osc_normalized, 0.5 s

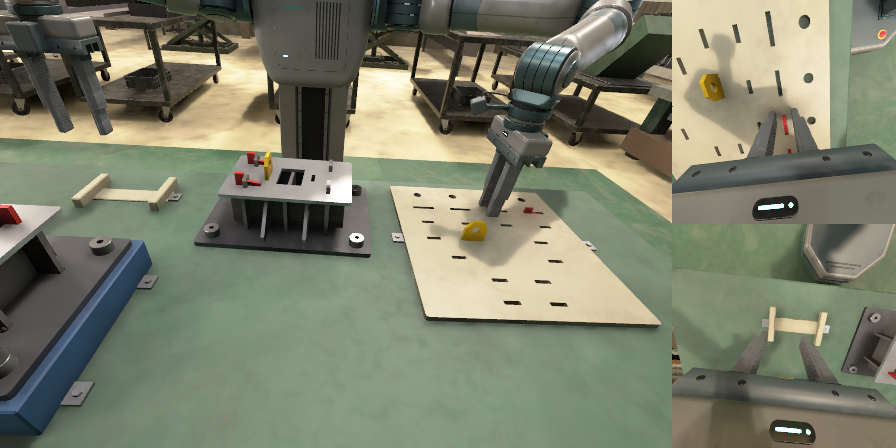R 509 -378 134, 0 0 -100, 4 100 0, 60. L 519 392 13, 0 0 -100, -100 0 0, 28. Camera 1072 51 358, -80 4 -60, 1 100 6

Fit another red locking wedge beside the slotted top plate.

[0.000, 0.000, 0.000, 0.000, 0.000, 0.000, 0.07, -0.001, 0.006, -0.001, 0.000, 0.000, 0.000, 1.00]
